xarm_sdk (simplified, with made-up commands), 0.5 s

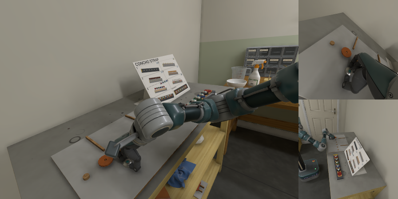R 523 -46 4, 1 1 -100, 98 -21 1, 13, tips 17 27 106, 18 66 107, 6 43 67, -9 40 59, -21 40 54. Base. Camera 283 194 352, 47 -80 -37, -88 -47 -9
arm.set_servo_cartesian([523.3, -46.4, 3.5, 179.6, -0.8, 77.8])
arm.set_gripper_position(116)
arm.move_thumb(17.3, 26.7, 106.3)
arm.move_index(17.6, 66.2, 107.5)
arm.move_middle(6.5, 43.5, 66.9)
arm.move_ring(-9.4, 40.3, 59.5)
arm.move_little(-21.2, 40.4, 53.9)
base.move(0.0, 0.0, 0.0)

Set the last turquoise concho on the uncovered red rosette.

arm.set_servo_cartesian([522.1, -46.3, 39.4, 179.8, -0.7, 77.8])
arm.set_gripper_position(0)
arm.move_thumb(18.0, 31.6, 104.4)
arm.move_index(18.4, 60.8, 105.5)
arm.move_middle(6.5, 43.5, 63.4)
arm.move_ring(-10.0, 40.8, 57.3)
arm.move_little(-21.4, 41.8, 51.2)
base.move(-0.1, -0.1, 0.0)
